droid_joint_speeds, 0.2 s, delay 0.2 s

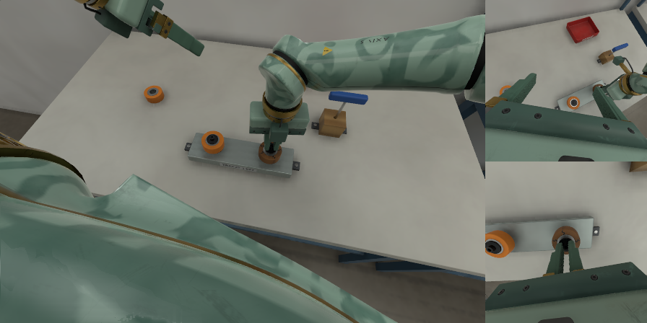R joints 107 -9 -114 86 -99 77 -138, 395 97 929, 0 0 -100, 44 -90 0, 11. L joints 14 77 20 142 113 -99 -117, 399 314 1129, 60 -23 -77, -31 -95 4, 110. Torso joints 332. Base. Camera 125 31 1349, 41 22 -88, 47 -88 0

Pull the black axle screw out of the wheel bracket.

[0.03, 0.00, 0.02, 0.00, 0.02, 0.02, -0.05, 1.00, 0.00, 0.00, -0.01, -0.01, 0.00, 0.00, -0.01, 0.00, 0.000, 0.000, 0.000, 0.00]
